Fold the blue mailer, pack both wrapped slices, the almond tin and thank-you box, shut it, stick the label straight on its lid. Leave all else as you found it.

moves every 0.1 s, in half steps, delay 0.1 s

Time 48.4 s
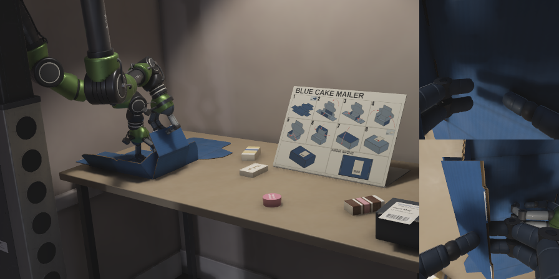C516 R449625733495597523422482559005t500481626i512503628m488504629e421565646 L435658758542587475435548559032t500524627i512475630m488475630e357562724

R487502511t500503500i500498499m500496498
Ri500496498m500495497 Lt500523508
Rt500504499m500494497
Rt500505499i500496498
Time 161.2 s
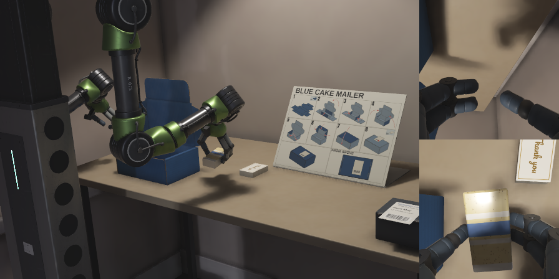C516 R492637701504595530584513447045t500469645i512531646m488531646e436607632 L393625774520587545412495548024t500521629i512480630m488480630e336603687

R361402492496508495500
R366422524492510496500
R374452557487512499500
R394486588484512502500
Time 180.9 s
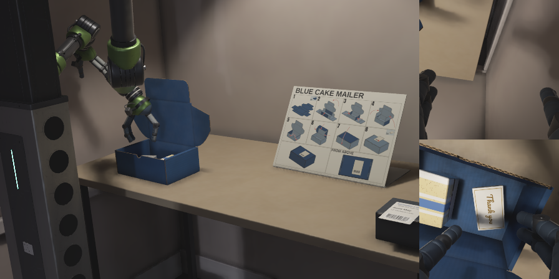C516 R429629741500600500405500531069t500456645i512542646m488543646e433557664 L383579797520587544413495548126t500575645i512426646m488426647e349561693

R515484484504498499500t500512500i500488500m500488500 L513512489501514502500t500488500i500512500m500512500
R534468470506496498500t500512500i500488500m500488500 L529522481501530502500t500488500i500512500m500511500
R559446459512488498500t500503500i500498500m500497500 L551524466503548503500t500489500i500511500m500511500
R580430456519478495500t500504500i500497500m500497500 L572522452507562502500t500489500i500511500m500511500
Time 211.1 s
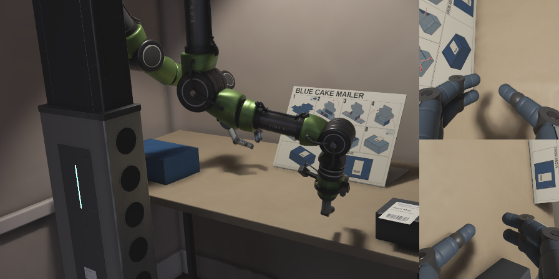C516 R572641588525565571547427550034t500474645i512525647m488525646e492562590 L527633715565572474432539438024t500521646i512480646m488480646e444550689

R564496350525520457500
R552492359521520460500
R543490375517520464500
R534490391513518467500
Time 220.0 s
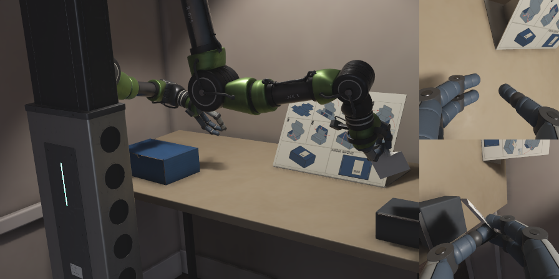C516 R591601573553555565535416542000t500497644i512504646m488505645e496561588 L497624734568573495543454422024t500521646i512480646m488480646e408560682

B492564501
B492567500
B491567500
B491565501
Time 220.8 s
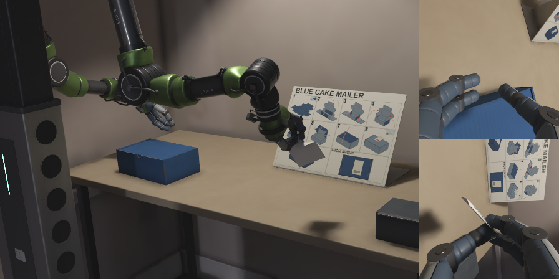C516 R546600602553555565535416542000t500497644i512504646m488505645e451561616 L450624762568573495543454422024t500521646i512480646m488480646e363560710

B496528500
B498516501
hold
hold
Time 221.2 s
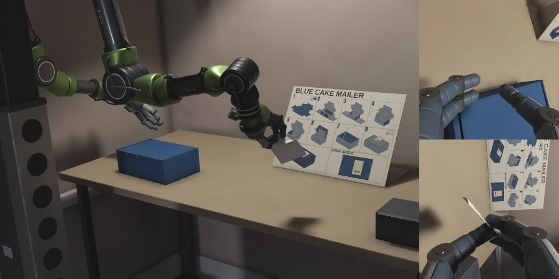C516 R537600608553555565535416542000t500497644i512504646m488505645e441561623 L441624768568573495543454422024t500521646i512480646m488480646e352560717

hold
hold
hold
hold
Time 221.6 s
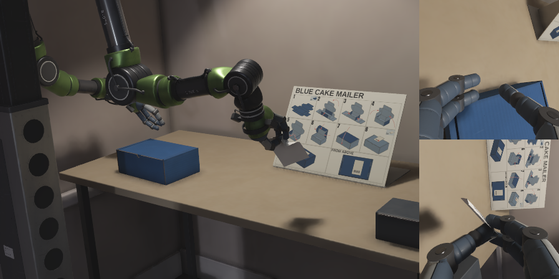C516 R538601607553555565535416542000t500497644i512504646m488505645e441561623 L443624767568573495544454422024t500521646i512480646m488480646e352560717

R479496525497502499500 L488496490487500511500
R466500548495504498500 L483492476472500523500
R453502581491504499500 L478484463459500534500
R443498608490504502500 L474480458454500538500
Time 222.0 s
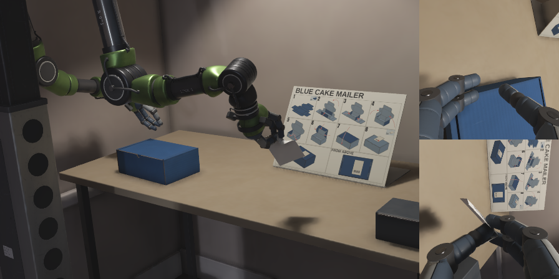C516 R535601612554555563535417543000t500497644i512504646m488505645e438561625 L440623765563577489547451426024t500521646i512480646m488480646e352560717

R440496633488504507500 L476484462457500535500
R439496650488504513500t500507497i500487493 L478494470465500527500
R443498659485504516500 L487500481476500517500
R447502664483502519500t500510496i500486493m500490495
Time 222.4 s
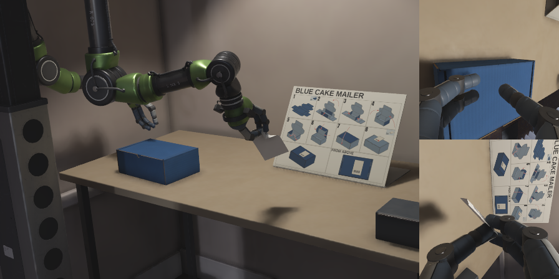C516 R526601632553562558540422548000t500497644i512504646m488505645e423562633 L437621759548583471556445438024t500521646i512480646m488480646e353560718

R444504663483502517500t500512495i500485492m500488494
R439506660483504512500t500514493i500483491m500487493 L499498496
R424504653485504505500
R409500648489504500500m500487493
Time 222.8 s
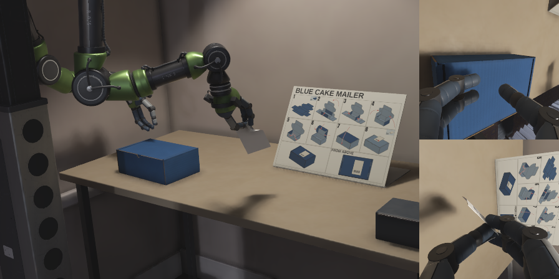C516 R518602658549572550547431554000t500497644i512504646m488504645e415561630 L437622758546583468557444440024t500521646i512480646m488480646e354560719

R392496637494502494500
R380492627500502487500
R369490614506502483500
R361490604512502481500
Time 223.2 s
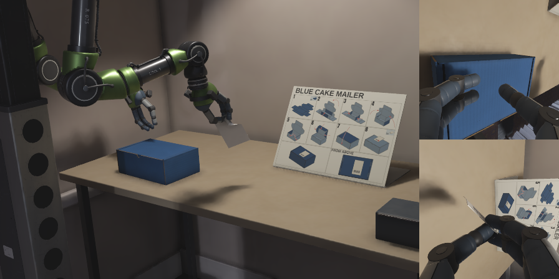C516 R502601679553572545546431557000t500497644i512504646m488503644e408560621 L436622758546583468557444440024t500521646i512480646m488480646e354560719

R358494596518502479500
R360500595524502478500
R363512599528500477500
R370526605530498478500
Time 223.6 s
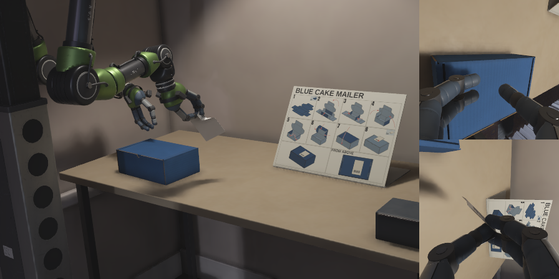C516 R480600695562561550538422549000t500497644i512504646m488503644e409556603 L436622758546583468557444440024t500521646i512480646m488480646e354560719

R372538610531496480500
R375544613532494482500
R380548608531492485500
R384546597529490487500
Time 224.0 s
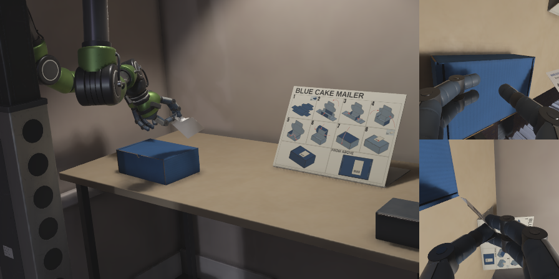C516 R461605712567545559527411536000t500497644i512504646m488503644e425557599 L437622758546583468557444440024t500521646i512480646m488480646e354560719

R393544581524490491500
R405540566521490494500
R425540551516492496500
R443538536512492498500
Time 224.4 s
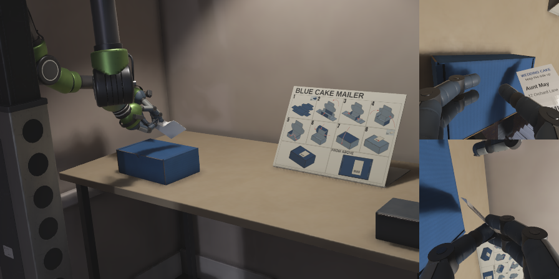C516 R445612726567532567521405525000t500497644i512504646m488503644e432560610 L436622758546583468557444440024t500521646i512480646m488480646e354560719

R463528522t500512494m500490495
Rt500508496i500487493m500493496
hold
hold
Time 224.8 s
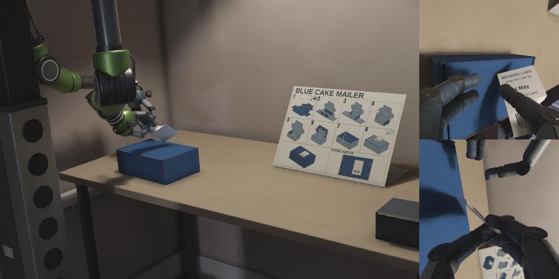C516 R439616730565529570519404522000t500497644i512504646m488503644e433561615 L436622758546583468557444440024t500521646i512480646m488480646e354560719

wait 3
R501500497
R503500497 L501500497
hold
R501500497
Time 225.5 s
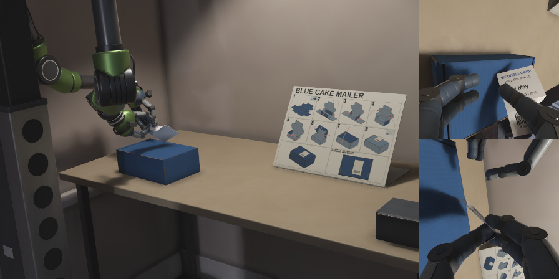C516 R439616730565529570520404522000t500497644i512504646m488503644e433561615 L436622758546583468557444440024t500521646i512480646m488480646e354560719

hold
L499498498
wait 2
R497500499514512514500
R496500499527522528500
R494500500538532539500
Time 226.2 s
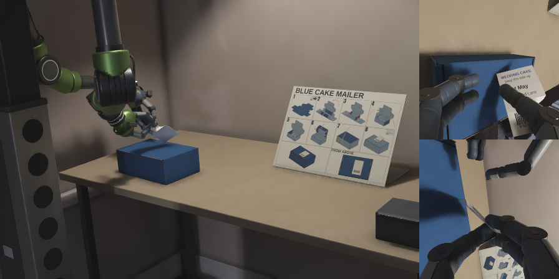C516 R439616729565529570521404521000t500497644i512504646m488503644e433561615 L437622758546583468557444440024t500521646i512480646m488480646e354560719

R492500501542536544500
R492500503542536546500
R492500503541534543500
R496500501531524531500
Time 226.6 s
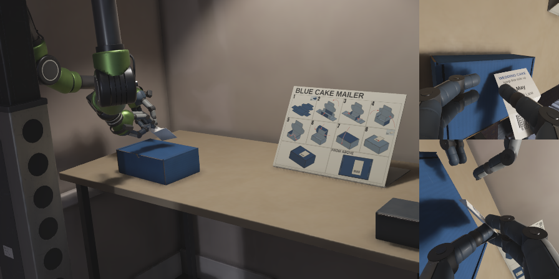C516 R439616730571531564543410495000t500497644i512504646m488503644e433561614 L437622758546583468557444440024t500521646i512480646m488480646e354560719

R496500499
R497500499507506508500
hold
hold
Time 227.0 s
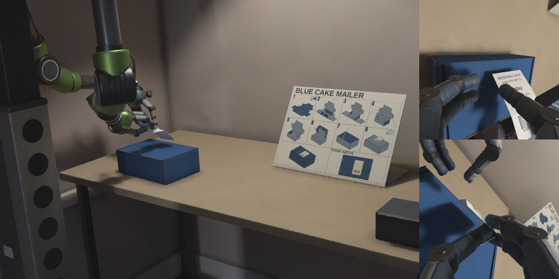C516 R438617730573532560554418479000t500497644i512504646m488503644e433560614 L437622758546583468557444440024t500521646i512480646m488480646e354560719

hold
R502508495498500501500 L501498496
R505518492497500503500 L504498488500502500500
R505528490487500511500 L523502464498502501500
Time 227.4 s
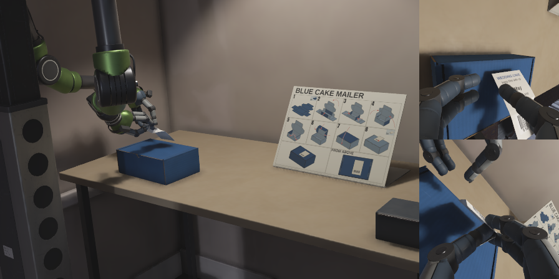C516 R438617730573533560554419478000t500497644i512504646m488503644e433560614 L437622758546583468557444440024t500521646i512480646m488480646e354560719

R501532491480500520500 L544508439497502503500
R497532491472500527500 L564518417495500504500
R492530490467500531500 L571524408494500506500
R490530489464500535500 L568532412490500508500
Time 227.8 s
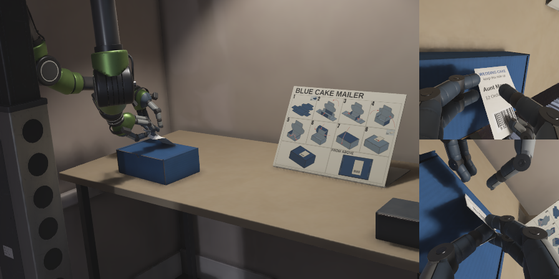C516 R439623728569547555562423487000t500497644i512504646m488503644e432561614 L444623749545583466558444440024t500521646i512480646m488480646e355560717

R490528489462500535500 L557538424490500508500
R488528491464500535500 L538542446
R491526493465500532500 L522542467495498504500
R492524495469500531500 L509536484
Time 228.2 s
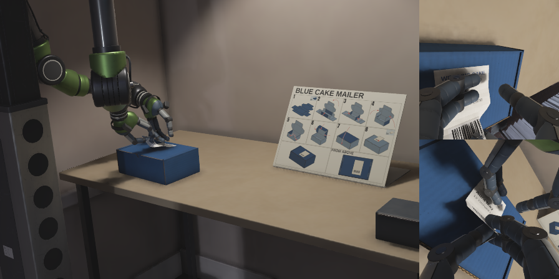C516 R437628727559569543576435501000t500497644i512504646m488503644e429561618 L452629738541583462560444443024t500521646i512480646m488480646e359559716

R494520494472500527500 L502530493
R494514496480500520500 L499520498
L499516498i500498501
Rt500508496i500483491m500490495
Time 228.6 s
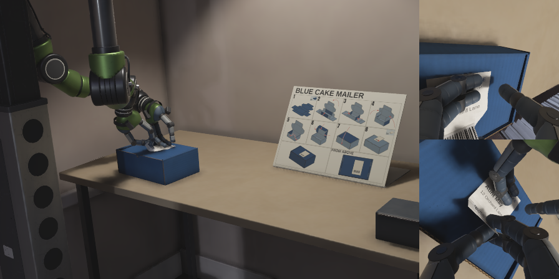C516 R436631726548581533584446510000t500499643i512505646m488505645e428562624 L453633737541583462561444444021t500521646i512484645m488483645e361558718

Rt500510496i500480490m500488495 Li500494503m500496502
Rt500511494i500479488m500486493 Li500493503m500495502
Li500491504m500493503
Li500490504m500492503
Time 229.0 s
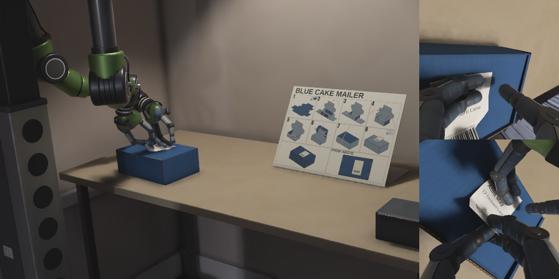C516 R436631726547582532584447510000t500499643i512505646m488505645e427562625 L453634737541583462561444444019t500521646i512486645m488484645e361558718

Li500489504m500491503
R498506494t500508496i500483492m500490495 Li500488504m500491503
R505502490t500503499i500494498m500496499 Li500487504m500490503
R511500483t500499500i500501500m500501500 Li500486504m500489503
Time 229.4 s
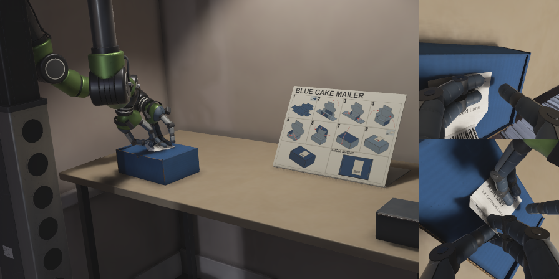C516 R436631726547582532584447510000t500499643i512506646m488505645e427562625 L453634737541583462561444444020t500521646i512485645m488484645e361558718

R511500483t500498500i500502500m500502500 Li500485504
Rt500497500i500503500m500503500 Li500484504m500488504
Rt500495500i500503500m500505500 Li500483504m500487504
Rt500482501i500512499m500516501 L497510497500502500500i500482504
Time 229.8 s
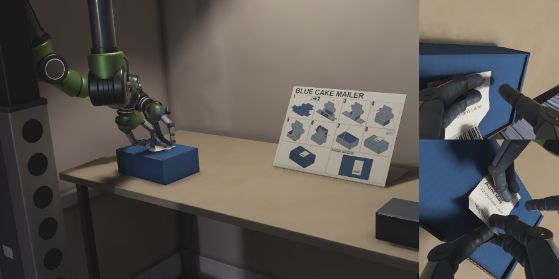C516 R437631725547582532584448511000t500498643i512509647m488505645e427562624 L453633737541583462561444444020t500521646i512484645m488483646e361558718

Rt500477502i500512500m500521502 Li500482504m500486503
Rt500475503i500508500m500519502 L497512499i500482504m500486503
Rt500475504m500504501 Li500481504m500486503
Rt500475504m500497500 Lm500486503
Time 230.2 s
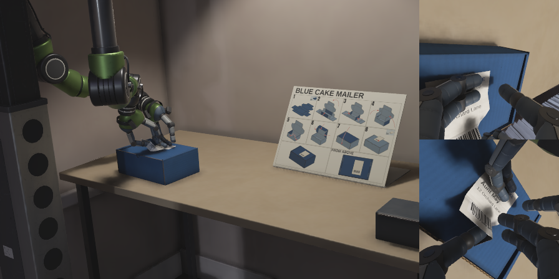C516 R439630725547582532584447511016t500488641i512520646m488524646e427562624 L453633737541583462561444443022t500521646i512483646m488482646e361558718

Rt500475504m500496500 Li500481504m500485503
Rt500498502 Li500480504
Rt500510500 Lm500485503
Rt500512500 Li500479504m500484503
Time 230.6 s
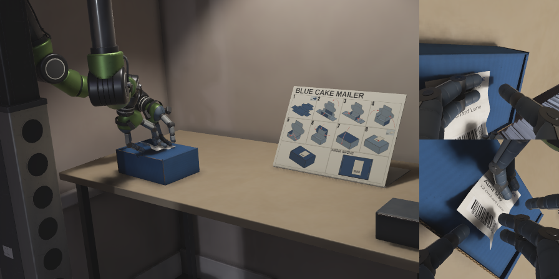C516 R437631724547582531584447511034t500469646i512520646m488521646e427562623 L453633737541583462560444443022t500521646i512482646m488482646e362558718

R503500503
R503500503t500504500 Li500478504
L496514499m500484503
hold
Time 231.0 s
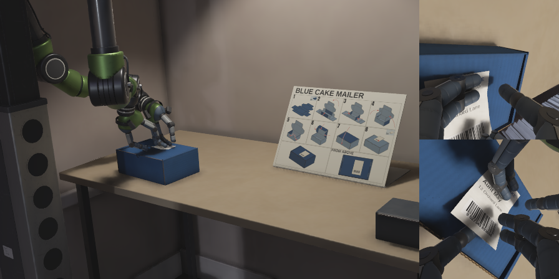C516 R438631724547582531584447511024t500478646i512520646m488520646e427562624 L454633737541583462560444443023t500521646i512482646m488481646e361558718

R501500502 Li500478504m500484503
Li500477505
hold
Li500477504m500484503
R497502499t500491500i500509500m500508500 Li500477504m500484503
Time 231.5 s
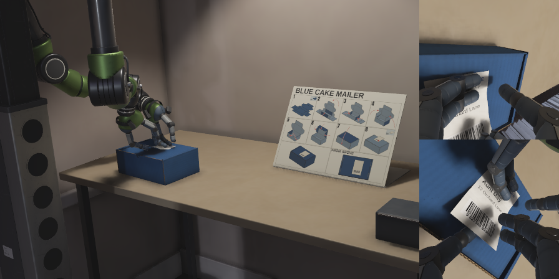C516 R438631724547582531584447511024t500479646i512520646m488520646e427562624 L454633737541583462560444443023t500521646i512481646m488480647e361558718

R494502494t500483500i500517500m500517500 L494516500i500476504
R487504488t500479500i500521500m500521500
R483504483499500503500
R479504478497500503500
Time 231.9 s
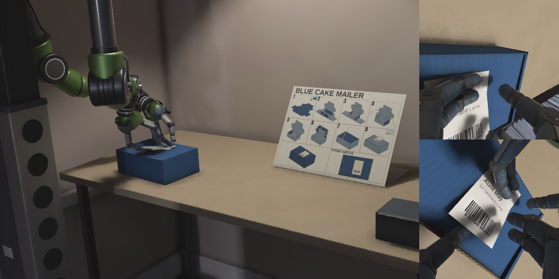C516 R437631723547582531584447511053t500464646i512534647m488535647e427562623 L454633737541583462560444443023t500521646i512481647m488480647e361558718

R475504473t500494500 Li500475504
R470498464498500501500t500494500 L491510499
R469488456503500497500 L491498499
R475468443509500490500 L484490491i500475503
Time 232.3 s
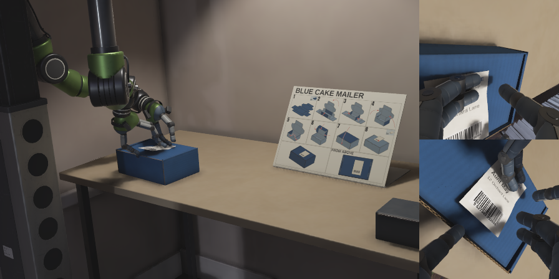C516 R434631720546583531585449511067t500458646i512542646m488542646e428562620 L453633737541583462560444443023t500521646i512481647m488480647e361558718

R482446428517500483500t500500499 L470486477
R495428410523500477500t500501500 L461494463m500490502
R509418397528500473500 L456506456i500485502m500495501
R524416391530500472500 L465518462i500491501m500500499
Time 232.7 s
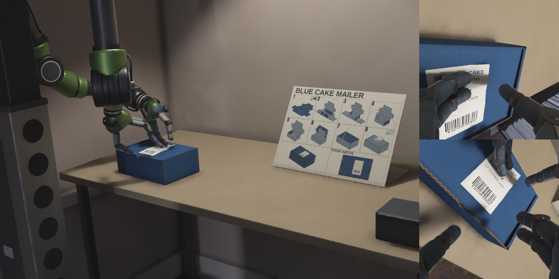C516 R431625710552577536581442507070t500455645i512542646m488543646e432559607 L451631735541583462560444443035t500521646i512469649m488469649e357560714

R538418393529500475500 L475528473i500495501m500503500
R546426403524500478500 L486532484i500496501m500504500
R547438417520500480500 Li500496501m500503500
R540456439514500486500 L492518490i500495502m500502500
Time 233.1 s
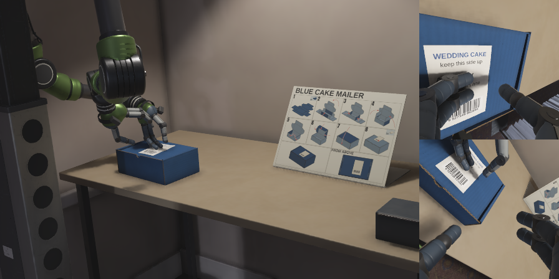C516 R435611693562563547572431497070t500456646i512542646m488543646e444550587 L447632731542583463560444443030t500521646i512473648m488475648e353561711

R525474463509500490500 L493502488i500494502
L488492479i500494503m500499501
L476486468m500499500
L465490462i500496502m500501500
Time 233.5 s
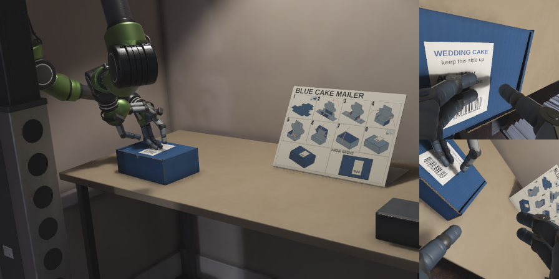C516 R441606686565556551568427493070t500456646i512542646m488543646e451543580 L446632730541583463561445443027t500521646i512476647m488478648e352561710

L460500459m500502499
L465512468i500504499
L475524479i500507498
L487524488i500507498
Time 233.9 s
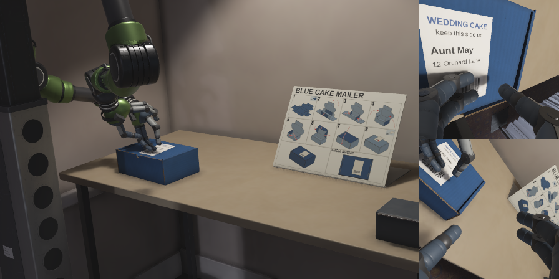C516 R441605685566556551568427493070t500456646i512542646m488543646e452543579 L441632724541583462561444443028t500521646i512473649m488479647e346562705

L494518494i500504498
L497512497
hold
Li500497501
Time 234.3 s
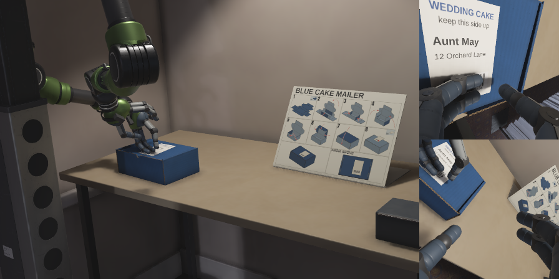C516 R441605685566556551568427493070t500456646i512542646m488543646e452543580 L440634723541583462561444443021t500521646i512484645m488483645e346562704

Li500495502m500496502
Li500494502m500495502
Li500493502m500494502
Li500493503
Li500492503m500493503
Li500491503m500492503
R497500497 Li500491503
Li500490503m500492503
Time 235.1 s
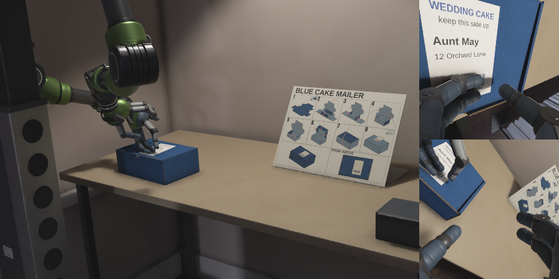C516 R441605685566555551568427493070t500456646i512542646m488543646e452543580 L440634723541583462560444443021t500521646i512483645m488482646e346562704

Lm500491503
Li500489504
Li500488503
Li500488503m500490502
Li500488503
L497506499t500503500i500484503m500487502
L497492499t500512500i500473502m500477501
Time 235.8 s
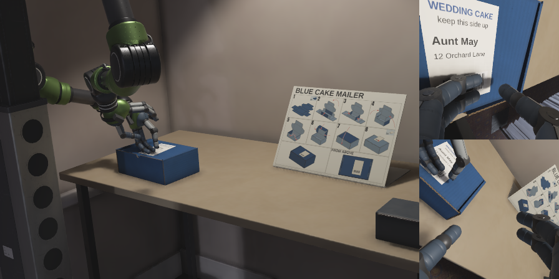C516 R440605685566555551568427493070t500456646i512542646m488543646e452543580 L440634723541583462560444443022t500521646i512483646m488482646e346562704

L496474501500502500500t500518500i500463500m500467500
L481452513505502496500i500462499m500467499
L465434526509500490500i500468497m500473498
L447418543517500483500
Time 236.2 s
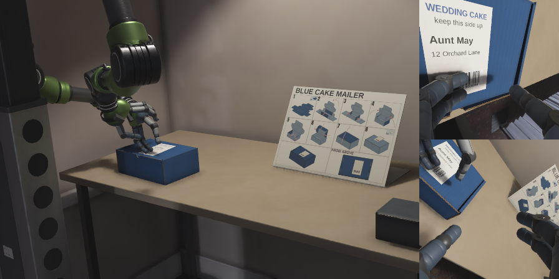C516 R441606685566556551568427493070t500456646i512542646m488543646e452543580 L439630723541583462560444442061t500537646i512460647m488458647e344562703

L435406556522500479500i500505500m500506500
L427406563526500478500i500517502m500515502
L427414563527500480500i500518502m500515501
L435432556522500484500i500512501
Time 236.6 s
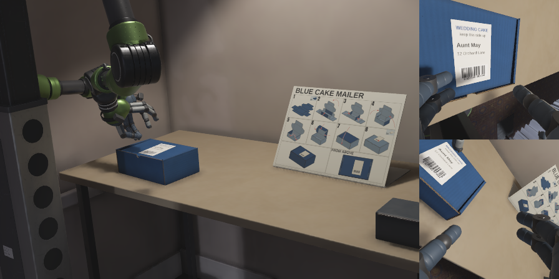C516 R440605685566556551568427493070t500456646i512542646m488543646e452543580 L431617731549582471555445437071t500539646i512450646m488452646e337562696

L448450544517500488500i500506500m500505500
R498500501 L468470529510500492500
L482486515
hold
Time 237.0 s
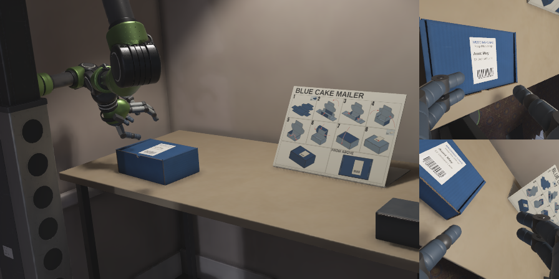C516 R440605685566556551568427493070t500456646i512542646m488543646e452543580 L422608739556580480550448431061t500539646i512461647m488462647e335562691

hold
hold
hold
hold
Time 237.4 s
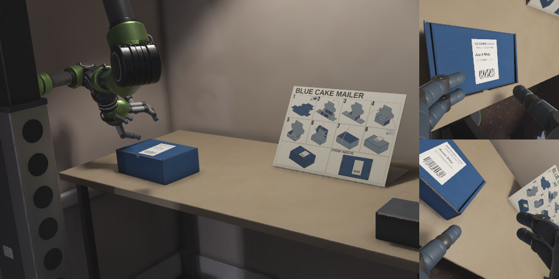C516 R440605685566556551568427493070t500456646i512542646m488543646e453543580 L421607740556580480550448431060t500539646i512462647m488462647e335562691

hold
hold
hold
hold
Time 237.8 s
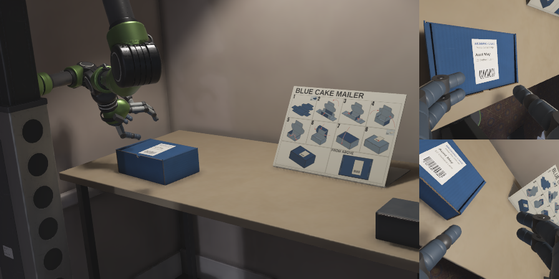C516 R440605685566556551568427493070t500456646i512542646m488543646e453543580 L421607740556580480550448431060t500539646i512462647m488462647e335562691

L498500501
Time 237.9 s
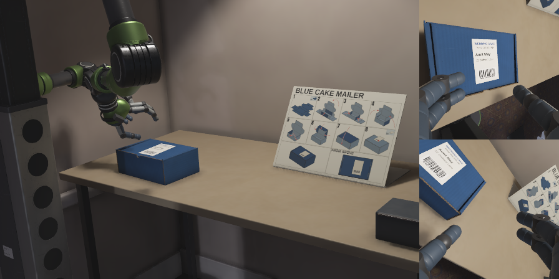C516 R440605685566556551568427493070t500456646i512542646m488543646e453543580 L421607740556580480550448431060t500539646i512462647m488462647e335562691

done
